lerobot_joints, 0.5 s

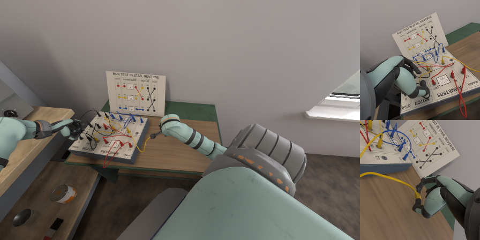R joints 3 27 -10 128 39 -118 89, 389 -297 152, 0 1 -100, 86 -52 -1, 0, tips 14 28 89, 22 45 91, 6 38 53. L joints 64 23 -40 61 98 -75 17, 584 3 239, -26 -27 -93, -72 69 0, 11, tips 14 -22 90, 14 -57 92, 6 -36 62. Torso joints 296. Base. Head -46 46. Camera 86 -59 697, 42 -50 -75, -72 -69 5
{"right_j1.pos": 2.9, "right_j2.pos": 26.6, "right_j3.pos": -10.0, "right_j4.pos": 128.3, "right_j5.pos": 38.7, "right_j6.pos": -117.7, "right_j7.pos": 89.5, "right_grip.pos": 1, "right_thumb_x.pos": 13.6, "right_thumb_y.pos": 28.4, "right_thumb_z.pos": 89.4, "right_index_x.pos": 22.3, "right_index_y.pos": 45.1, "right_index_z.pos": 91.2, "right_middle_x.pos": 5.8, "right_middle_y.pos": 37.7, "right_middle_z.pos": 52.8, "left_j1.pos": 64.2, "left_j2.pos": 22.6, "left_j3.pos": -39.7, "left_j4.pos": 60.7, "left_j5.pos": 98.3, "left_j6.pos": -74.8, "left_j7.pos": 17.2, "left_grip.pos": 14, "left_thumb_x.pos": 14.1, "left_thumb_y.pos": -22.5, "left_thumb_z.pos": 90.3, "left_index_x.pos": 14.3, "left_index_y.pos": -56.5, "left_index_z.pos": 91.5, "left_middle_x.pos": 5.5, "left_middle_y.pos": -36.5, "left_middle_z.pos": 62.5, "t1.pos": 296.1, "forward.pos": 0.0, "left.pos": 0.0, "turn_left.pos": 0.0, "pan.pos": -46.4, "tilt.pos": 46.0}

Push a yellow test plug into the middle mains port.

{"right_j1.pos": 5.6, "right_j2.pos": 31.2, "right_j3.pos": -4.6, "right_j4.pos": 117.8, "right_j5.pos": 51.5, "right_j6.pos": -79.1, "right_j7.pos": 71.8, "right_grip.pos": 0, "right_thumb_x.pos": 18.7, "right_thumb_y.pos": 37.4, "right_thumb_z.pos": 85.3, "right_index_x.pos": 18.3, "right_index_y.pos": 36.1, "right_index_z.pos": 84.2, "right_middle_x.pos": 5.8, "right_middle_y.pos": 37.7, "right_middle_z.pos": 52.7, "left_j1.pos": 64.2, "left_j2.pos": 22.6, "left_j3.pos": -39.7, "left_j4.pos": 60.7, "left_j5.pos": 98.3, "left_j6.pos": -74.8, "left_j7.pos": 17.2, "left_grip.pos": 14, "left_thumb_x.pos": 14.5, "left_thumb_y.pos": -22.1, "left_thumb_z.pos": 90.0, "left_index_x.pos": 13.9, "left_index_y.pos": -56.4, "left_index_z.pos": 91.5, "left_middle_x.pos": 5.5, "left_middle_y.pos": -36.5, "left_middle_z.pos": 62.6, "t1.pos": 296.2, "forward.pos": -0.1, "left.pos": -0.1, "turn_left.pos": 0.0, "pan.pos": -46.3, "tilt.pos": 45.9}
